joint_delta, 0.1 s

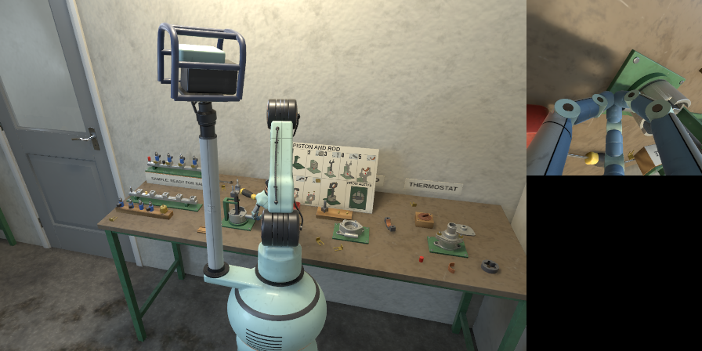R joints -14 25 131 65 27 -138, 340 202 44, 0 45 -89, -1 89 45, 0, tips 0 -8 147, 7 3 147, -6 3 147. Torso joints 296. Base. Camera -926 -234 996, 83 26 -49, 28 -96 -3

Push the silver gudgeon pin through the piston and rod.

R501505501534512467500t500504498i495498497m505497497 B500500500
